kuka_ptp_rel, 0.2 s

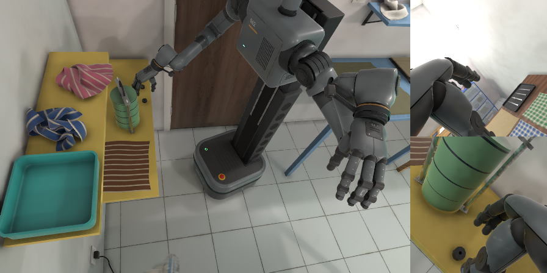R joints -4 38 -26 114 5 -60 44, 515 -255 85, 6 0 -100, 100 -6 6, 59, tips 16 10 125, 27 88 127, 6 82 126, -14 57 113. L joints -14 63 61 135 40 -97 39, 357 579 579, 36 35 -86, -61 -61 -50, 96, tips 17 13 122, 29 -106 123, 6 -107 125, -18 -107 121. Torso joints 717. Base. Camera 768 619 1026, -36 -45 -82, -88 45 14

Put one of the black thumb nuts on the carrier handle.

R: GRIP(96.0)
R: SET_thumb({thumb_x 0.9, thumb_y -10.4, thumb_z -2.2})
R: SET_index({index_x 0.4, index_y 3.9, index_z -1.8})
R: SET_middle({middle_x 0.0, middle_y 12.7, middle_z -2.0})
R: SET_ring({ring_x 0.1, ring_y -2.1, ring_z -27.9})
